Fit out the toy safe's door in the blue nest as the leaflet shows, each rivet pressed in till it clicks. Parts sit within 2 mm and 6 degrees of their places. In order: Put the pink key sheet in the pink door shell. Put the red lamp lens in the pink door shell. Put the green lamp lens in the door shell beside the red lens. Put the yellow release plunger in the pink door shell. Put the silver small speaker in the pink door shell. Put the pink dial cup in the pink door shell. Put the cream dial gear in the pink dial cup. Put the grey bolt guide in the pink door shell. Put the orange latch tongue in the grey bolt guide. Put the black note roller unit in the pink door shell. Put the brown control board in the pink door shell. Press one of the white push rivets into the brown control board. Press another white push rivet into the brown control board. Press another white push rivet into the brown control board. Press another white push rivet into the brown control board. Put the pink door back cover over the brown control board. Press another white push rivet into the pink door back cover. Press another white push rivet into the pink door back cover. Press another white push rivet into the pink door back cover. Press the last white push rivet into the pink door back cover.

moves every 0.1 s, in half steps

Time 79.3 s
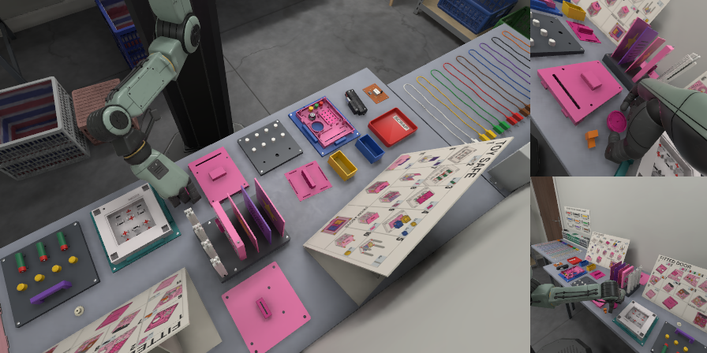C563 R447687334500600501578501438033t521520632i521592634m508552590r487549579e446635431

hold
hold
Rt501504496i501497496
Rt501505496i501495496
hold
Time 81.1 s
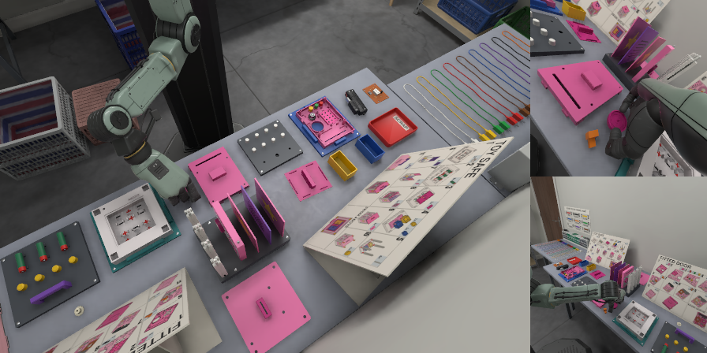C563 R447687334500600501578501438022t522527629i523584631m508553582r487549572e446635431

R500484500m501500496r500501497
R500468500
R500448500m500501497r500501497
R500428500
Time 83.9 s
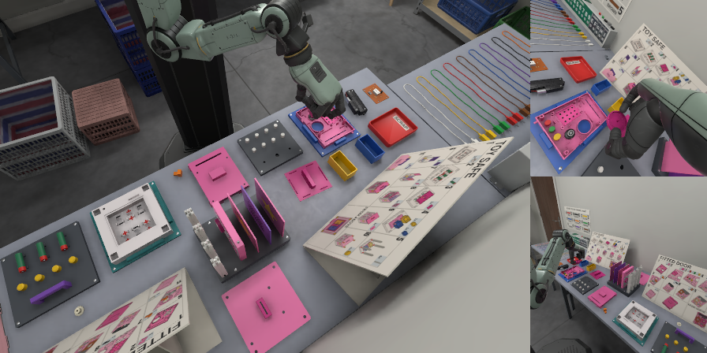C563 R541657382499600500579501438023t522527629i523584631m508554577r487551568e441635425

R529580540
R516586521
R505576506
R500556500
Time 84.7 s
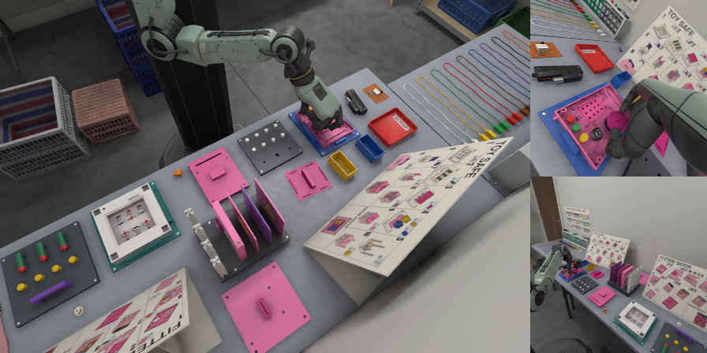C563 R545680388500600500579501439023t522527629i523584631m508554577r487551568e437635426

hold
R499500498503500497500
R499500498505500496500
R499500498506500495500
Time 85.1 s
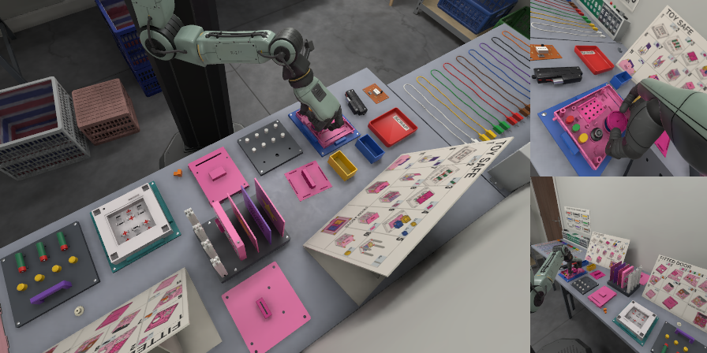C563 R545680388502600503579500439023t522527629i523584631m508554577r487551568e436634426

R499500498506500493500
R499502498507502492500
R500502500508502494500
R500502500506500495500
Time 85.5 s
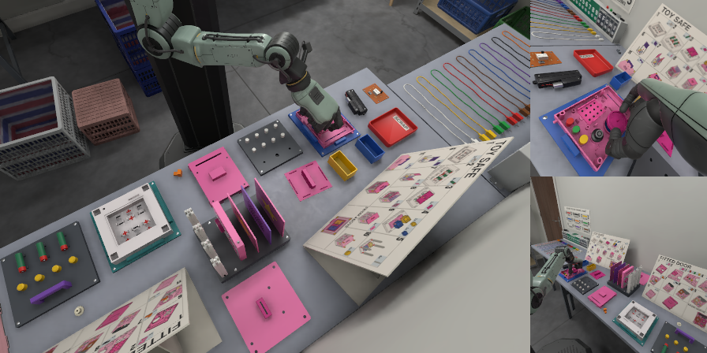C563 R545680388507599508579500438023t522527629i523584631m508554577r487551568e434634427

R499502498506500493500
R497504499505500496500
R498504501
R500502500
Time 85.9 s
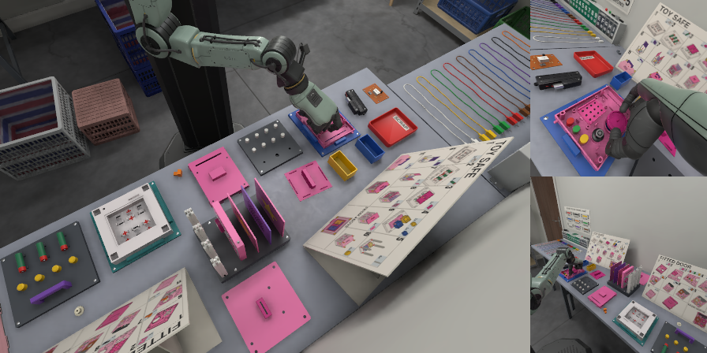C563 R545681388509599511579499438023t522527629i523584631m508554577r487551568e433634428

hold
hold
R502506499502500499500
R502512499
R501512502
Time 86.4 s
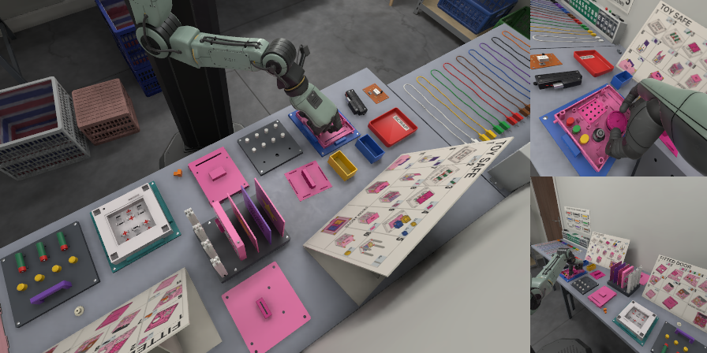C563 R545682388510599512579500438023t522527629i523584631m508554577r487551568e433634428

R501510502
R500508500
R500506500
hold
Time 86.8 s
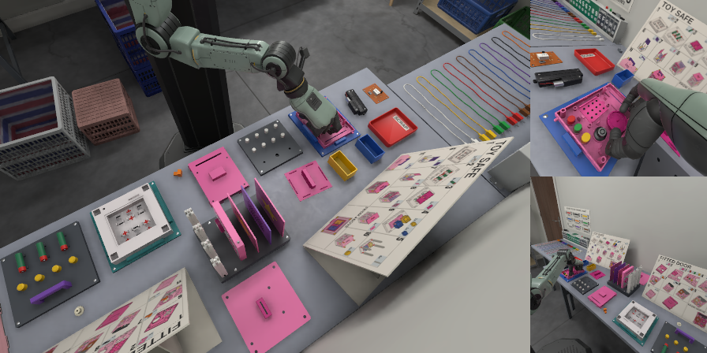C563 R545684388510599512579499438023t522527629i523584631m508554577r487551568e433634428

hold
Rt500503499i501496499
R502500499t500500501i500499500
R502498499t500499500i500501500
R500496500
R500490500t500498499i500502500
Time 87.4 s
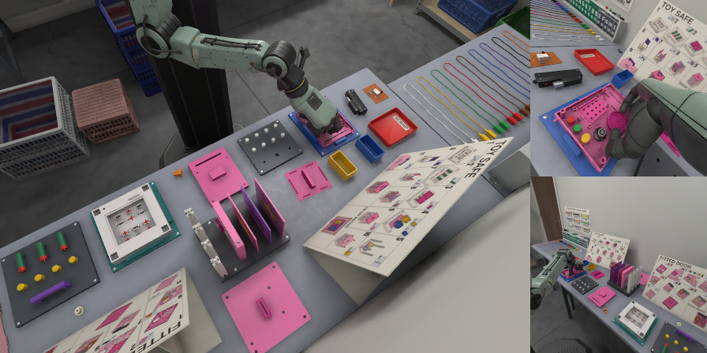C563 R545683388510599512579499438024t522526629i523585631m508554577r487551568e433634428

R500484500t500498500i500503500m500500502r500499502
R500478500t500498500i500504500m500499507r500498506
R497474499m500498509r500499506
R494472492m500499509r500499507
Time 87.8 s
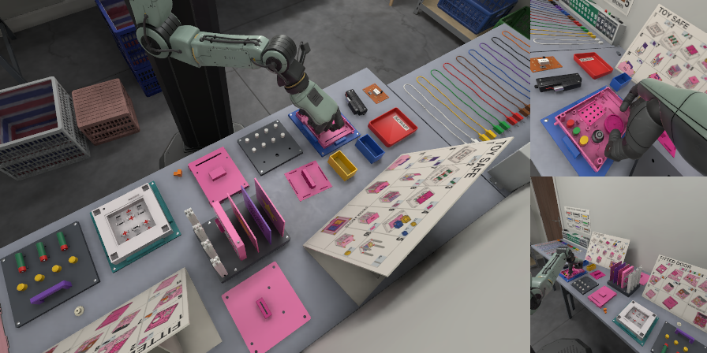C563 R545679388510599511579499438027t522524629i523589631m508552583r487549573e434634428

R489472485r500499506
R488476483m500501503
R488480483m500501502
R493488490r500500501
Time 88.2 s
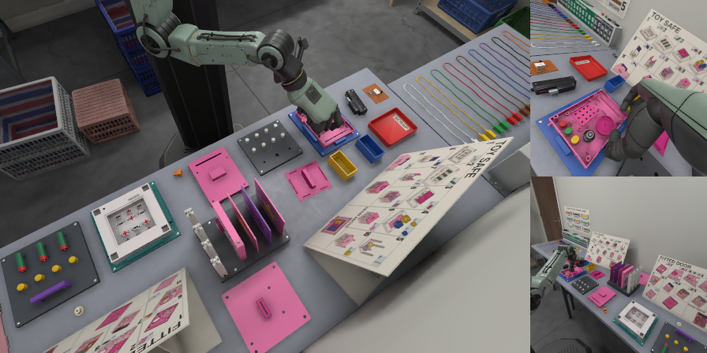C563 R543673384510599512579499438028t522524629i523589631m508553589r487548579e434634428

Rm500500501
hold
hold
R500482500t500504499i500498499
R500460500t500508500i500494500
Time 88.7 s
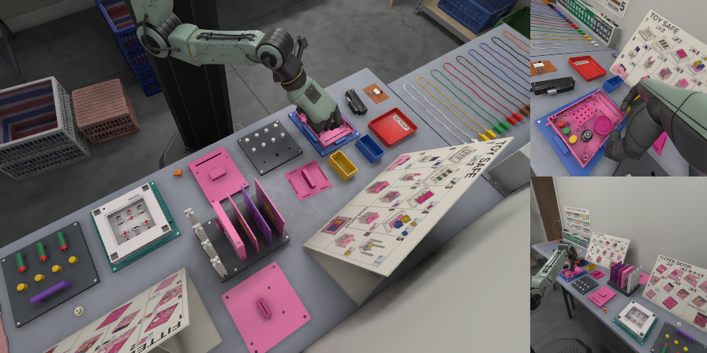C563 R542671384510599512579499438027t522524629i523589631m508553590r487548579e434634428

R500438500t500510500i500491500
R500422500t500510500i501490500
R498408496t500507500i501495500
R493402490500502500500i501495500
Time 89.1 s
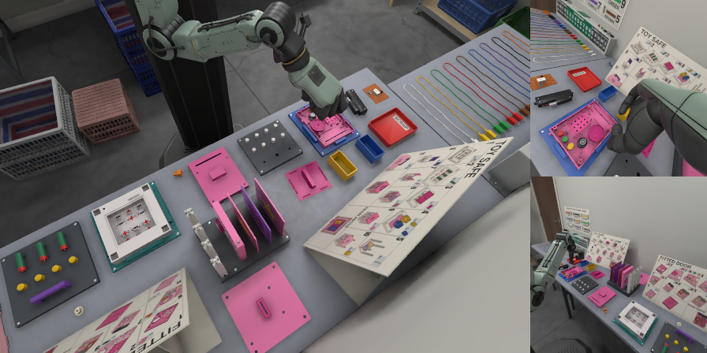C563 R542654384510599511579499438010t522536629i523578631m508553590r487548579e439635426

R479410472499508503500t500494499i500498499m500500499
R464426453499514503500t500494500i500499500m500499500
R451452434499518503500t500498500i500498500m500500501
R442478423499520503500t500503500m500500501
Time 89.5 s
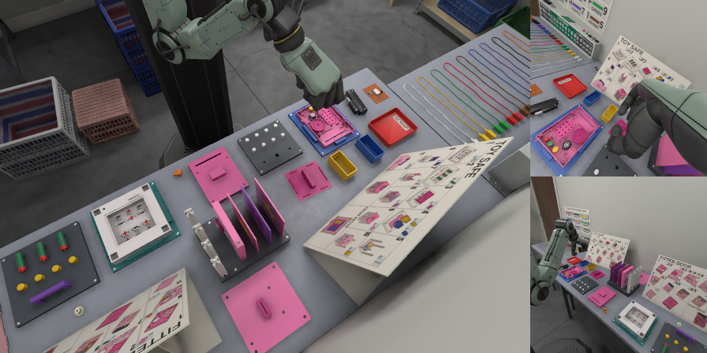C563 R535638374511599509572499431013t522532629i524576631m508552590r487548579e445635423

R437492419499522503500t500505500
R435500418499524503500t500501500
R433502418498524505500t500502499i500497499m500500498r500500499
R434502420498524505500t500501500i500500499m500500499r500500501
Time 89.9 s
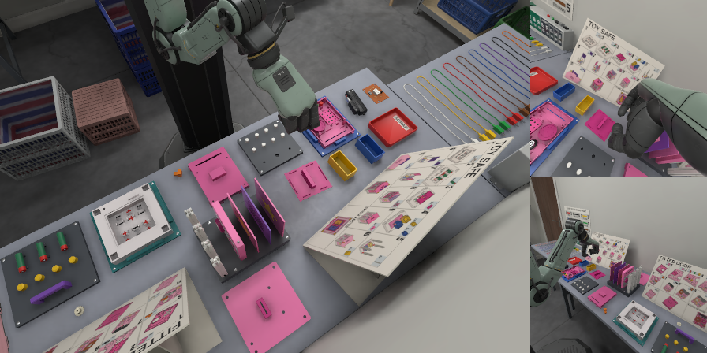C563 R520637357511599508559500419008t522536629i524574631m508552590r487548579e445635422

R430502422497524503500t500501500i500499500r500501500
R426504423497524503500t500501501i500501501m500500501r500500501
R424504429497526503500t500501500
R421504432497526503500i500501500
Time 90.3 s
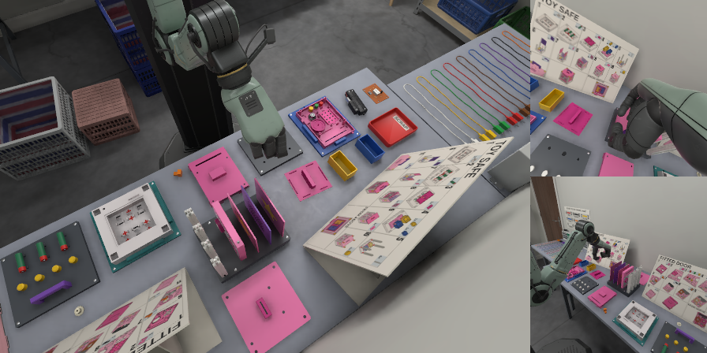C563 R504638340511599505543500410007t522537629i524574631m508552589r487548580e446635420

R418502434498524505500
R417502436498524505500
R417502436497526503500
R417504436497526503500
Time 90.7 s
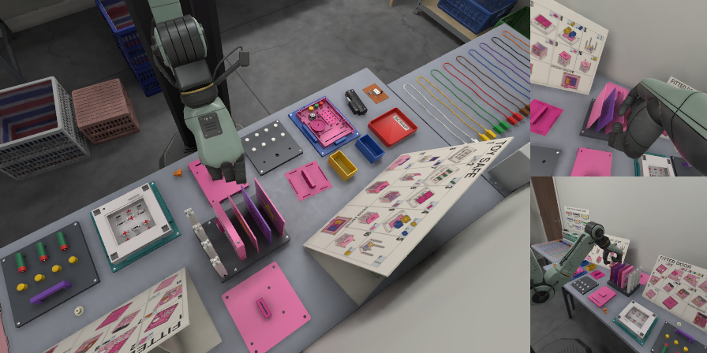C563 R485638326510599503526500403007t523538629i524575631m508552590r487548580e446635417

R417504436498524505500
R417502436498524505500
R414502435500526504500
R414502435500526504500
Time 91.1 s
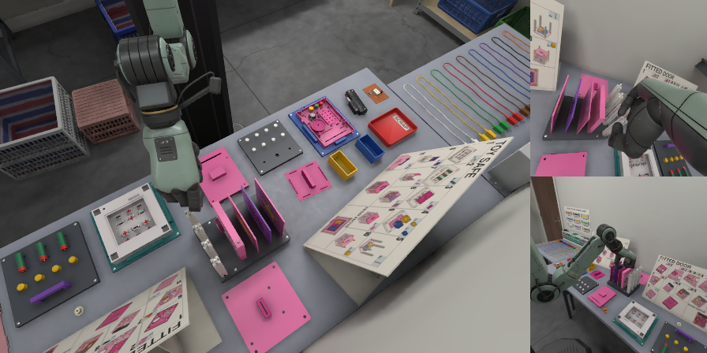C563 R466639313508600501507500400007t523538629i524575631m508552590r487548580e445634410

R417504436498524505500
R417504436498524505500
R415502437500526504500
R415502437500526504500
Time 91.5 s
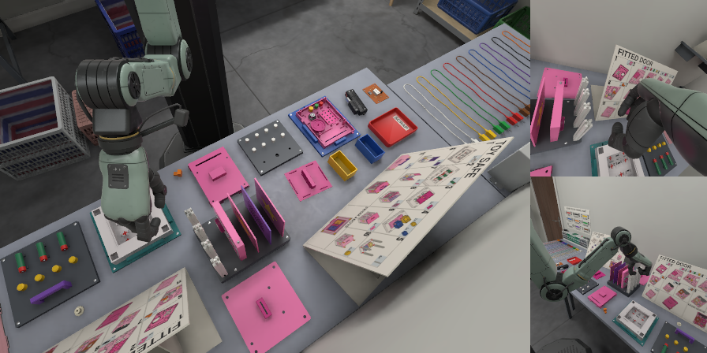C563 R448639299506600500489501401007t523538629i524575631m508552590r487548580e443632400

R417502436498524505500
R417502436497524503500
R415502437499526503500
R415502437500526504500
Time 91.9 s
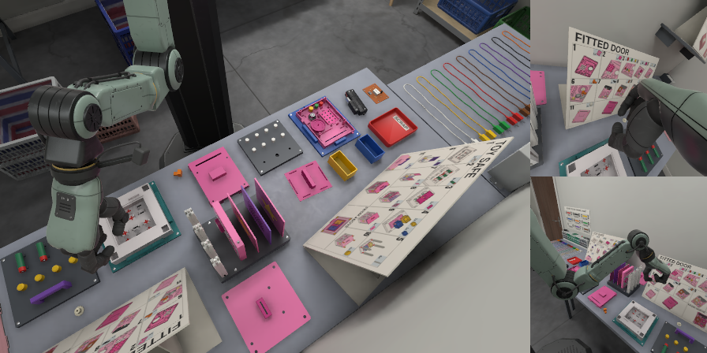C563 R429640286504600499471501404007t523538629i524575631m508552590r487548580e439628388

R415502437500524504500
R417504436500524504500
R417504436500526504500
R417506436500524504500
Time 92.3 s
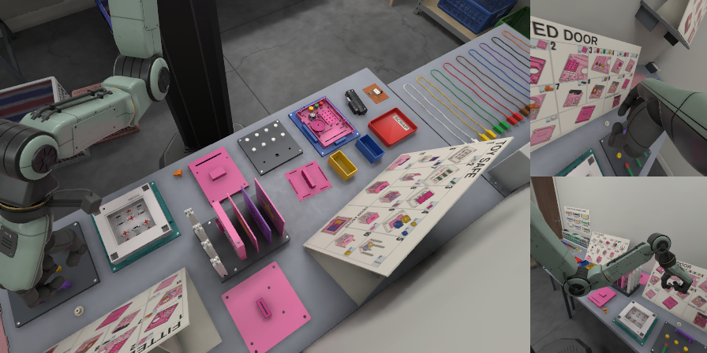C563 R410640272502600500453501412007t523538629i524575631m508552590r487548580e434622376

R420520439499522503500
R425540446499522503500
R445566461499516503500
R464588474497510503500
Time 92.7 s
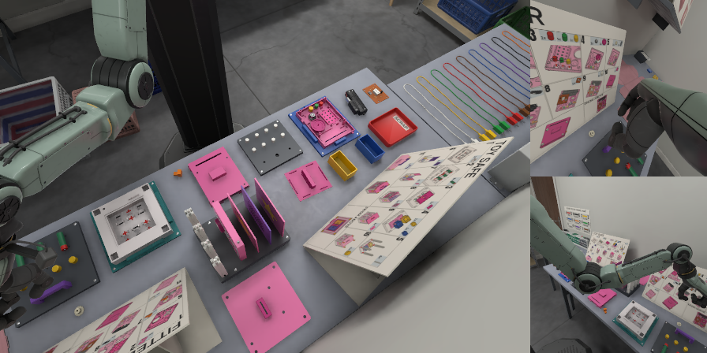C563 R395649261501600501441502420007t523538629i524575631m508552590r487548580e429616367

R484600488497506503500
R497602497
R500592500
R501576502
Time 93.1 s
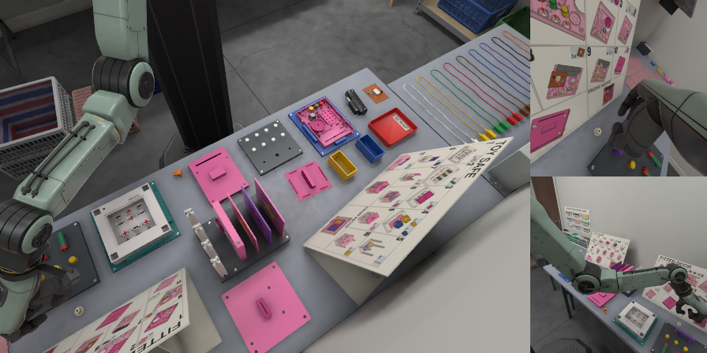C563 R392670259500600501439501421007t523538629i524575631m508552590r487548580e429617368

R501556502
R501536502
R501518502
hold
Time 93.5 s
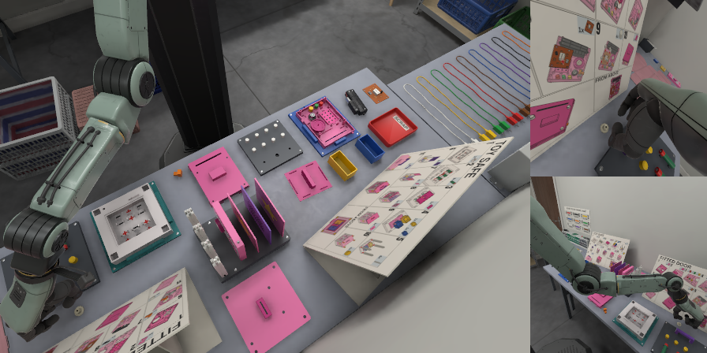C563 R392679259500600500439500421007t523538629i524575631m508552590r487548580e429617369

hold
hold
R504508500
R506518499
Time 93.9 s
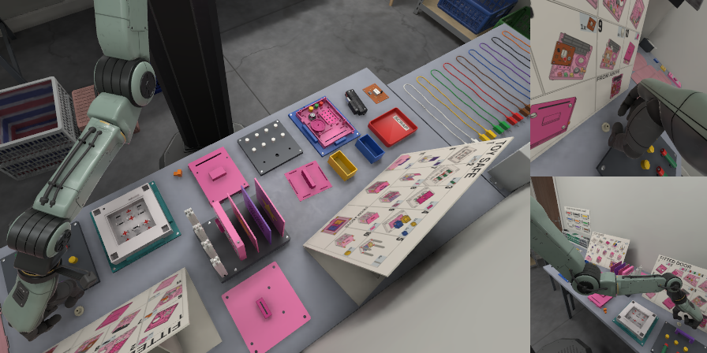C563 R393680259500600500439500421007t523538629i524575631m508552590r487548580e429618369

R506528499
R506530499
R504528500
R501524502
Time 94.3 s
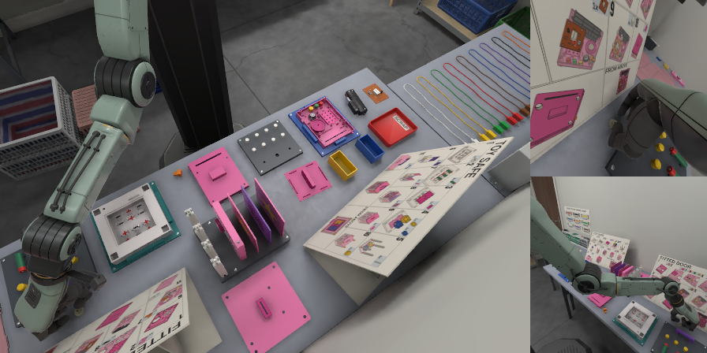C563 R394686259500600500439500421007t523538629i524575631m508552590r487548580e430617368

R501518502
R500512500
R500506500
hold
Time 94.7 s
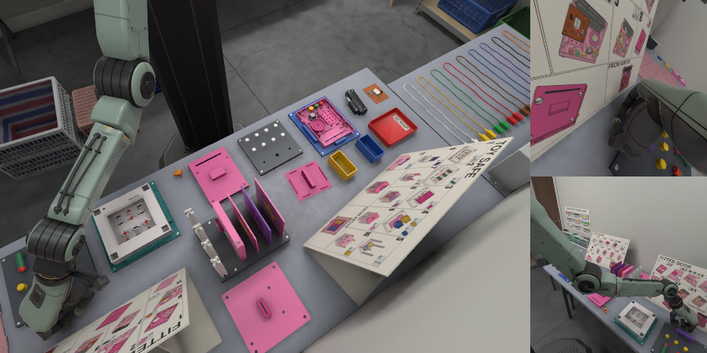C563 R394689259500600500439500421007t523538629i524575631m508552590r487548580e430617368

hold
Rt500503500i500497500
Rt500504500i501495500
Rt500504500
Rt500503500i501495500
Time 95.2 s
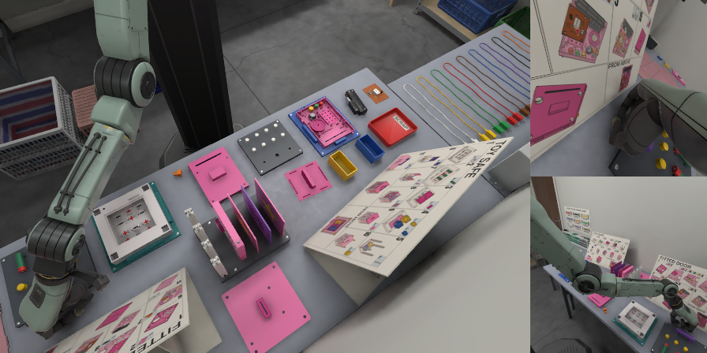C563 R394689259500600500439500421001t523542629i525570631m508552590r487548580e430617368

Rt500503500i500495500
Ri500495500
Rt500499500i500499500
Rt500502498i500498498m500500499r500500498
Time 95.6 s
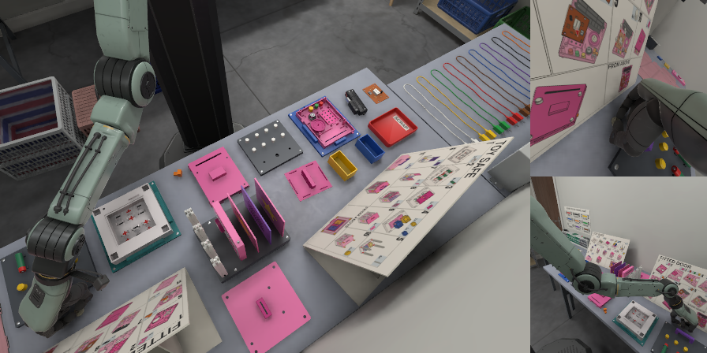C563 R394689259500600500439500421000t522542629i525567631m508552590r487548580e430617368

Rt500503498i500497498m500500496r500500497
Rt500504498i500496498r500500496
Ri501496498m500500496r500500496
Rt501505498i501495498m500500496r500500496
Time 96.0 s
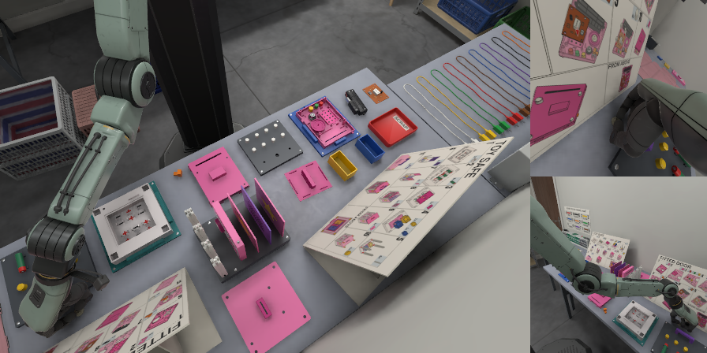C563 R394689259500600500439500421000t522542628i525567631m508552585r487548575e430617368

Rt501506498m500500496r500500497
Ri501494497m500500496r500500497
Rt501507497m500500496r500501497
R500496500
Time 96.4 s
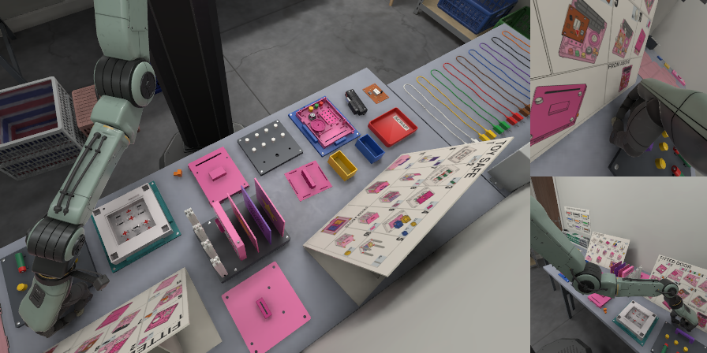C563 R394689259500600500439500421000t522543629i525567631m508552580r487549571e430617368

R500484500m500500497r500501497
R500464500
R500444500m500501498r500501498
R500424500
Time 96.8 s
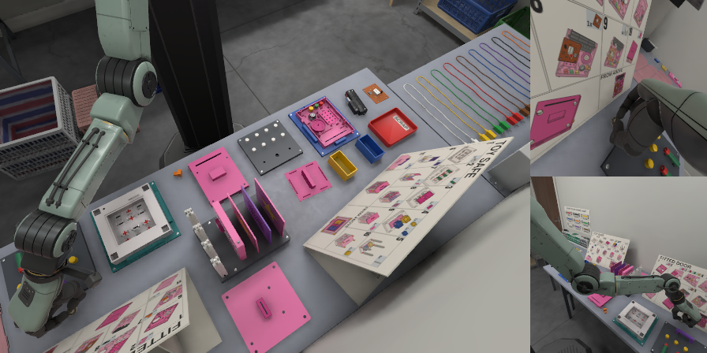C563 R394679259500600500438500421000t522543629i525567631m508553577r487550568e430618369

R499406498m500501499r499502499
R500398500
R502394499
R510398509502498499500
